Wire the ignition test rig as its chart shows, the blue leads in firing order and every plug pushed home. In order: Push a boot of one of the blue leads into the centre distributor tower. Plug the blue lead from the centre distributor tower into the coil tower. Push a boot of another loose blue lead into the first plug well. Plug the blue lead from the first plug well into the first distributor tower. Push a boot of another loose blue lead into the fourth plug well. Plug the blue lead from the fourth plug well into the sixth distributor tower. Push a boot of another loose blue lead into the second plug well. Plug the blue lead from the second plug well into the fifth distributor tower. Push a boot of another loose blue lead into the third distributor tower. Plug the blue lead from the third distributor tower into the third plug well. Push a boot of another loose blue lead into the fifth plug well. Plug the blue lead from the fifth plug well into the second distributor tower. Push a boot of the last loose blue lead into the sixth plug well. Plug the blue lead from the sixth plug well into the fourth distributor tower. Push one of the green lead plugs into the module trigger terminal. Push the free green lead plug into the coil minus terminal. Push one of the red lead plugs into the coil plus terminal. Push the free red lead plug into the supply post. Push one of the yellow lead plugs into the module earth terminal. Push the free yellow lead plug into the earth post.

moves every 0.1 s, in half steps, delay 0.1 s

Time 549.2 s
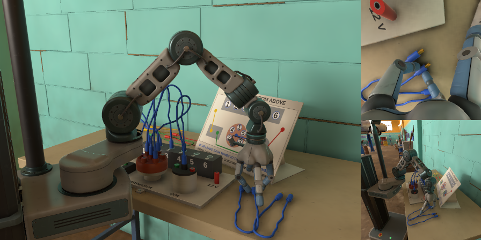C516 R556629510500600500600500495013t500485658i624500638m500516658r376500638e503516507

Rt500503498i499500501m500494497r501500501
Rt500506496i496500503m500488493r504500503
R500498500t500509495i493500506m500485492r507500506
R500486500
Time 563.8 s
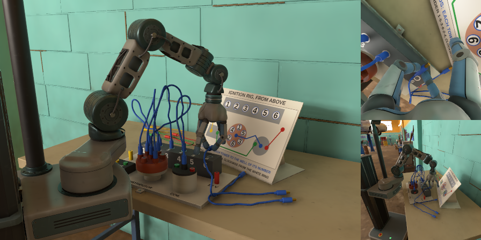C516 R525608552494599492583500444010t500486657i597500656m500515657r403500656e473508528

hold
hold
hold
hold
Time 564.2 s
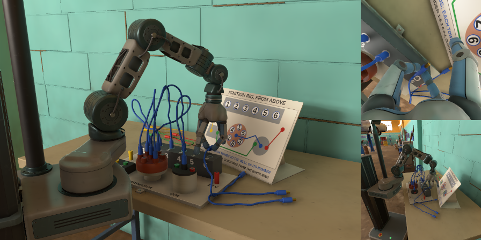C516 R525608552494599492583500444010t500486657i597500656m500515657r403500656e473508528

hold
hold
hold
hold
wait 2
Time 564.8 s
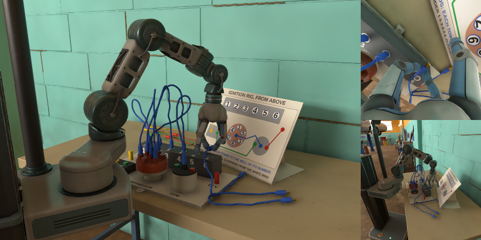C516 R525608552494599492583500444010t500486657i597500656m500515657r403500656e473508528

hold
hold
hold
hold
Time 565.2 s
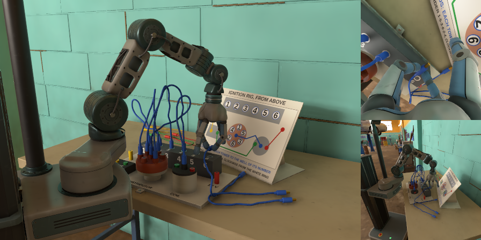C516 R525608552494599492583500444010t500486657i597500656m500515657r403500656e473508528

hold
hold
hold
hold
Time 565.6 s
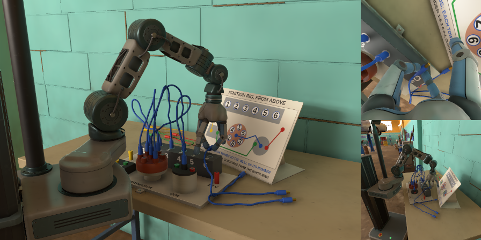C516 R525608552494599492583500444010t500486657i597500656m500515657r403500656e473508528

hold
hold
hold
hold
hold
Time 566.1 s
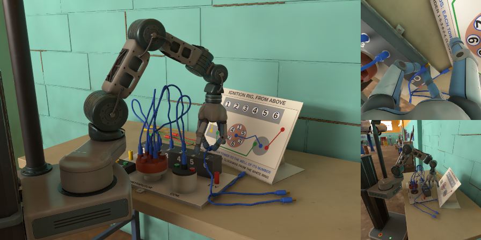C516 R525608552494599492583500444010t500486657i597500656m500515657r403500656e473508528

hold
hold
hold
hold
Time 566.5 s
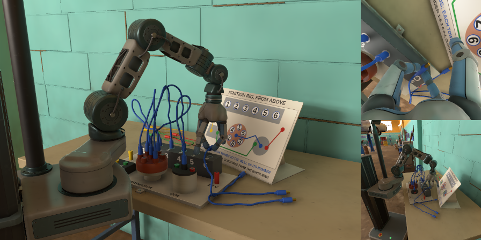C516 R525608552494599492583500444010t500486657i597500656m500515657r403500656e473508528

hold
hold
R502506502500500498500t500511494i501500500m500484491r499500500
R502512504t500517490i503500499m500475485r497500499
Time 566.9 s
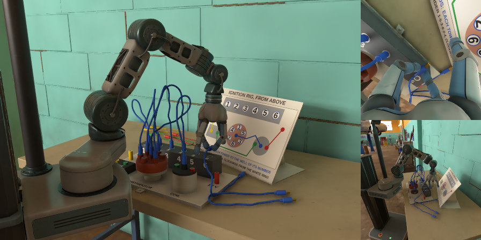C516 R525608552494599492583500444010t500486657i597500656m500515657r403500656e473508528

R501514506502500498500t500519488i501500500m500472482r499500499
R503514506
R504514504r501500500
R504516504i499500500r501500501
